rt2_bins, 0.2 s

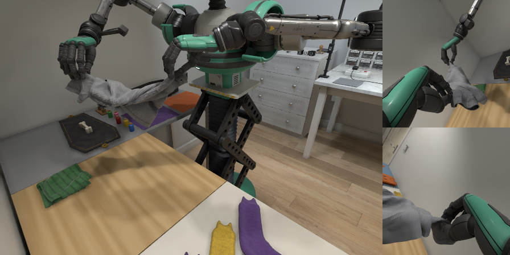R 566 -36 1162, 39 37 -85, 61 59 53, 1, tips 15 42 123, 21 58 125, 4 58 125, -13 53 121, -28 56 110. L 399 163 1165, 35 -39 -85, -57 63 -53, 0, tips 15 -44 122, 21 -57 126, 4 -54 124, -12 -51 122, -28 -53 109. Base. Camera 772 616 1330, -59 -63 -50, -71 70 -5

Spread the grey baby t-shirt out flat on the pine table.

0 128 123 121 126 130 128 255 128 128 128 128 128 128 128 128 128 128 128 128 128 128 128 137 124 133 126 126 131 255 128 128 128 128 128 128 128 128 128 128 128 128 128 128 128 128 128 128
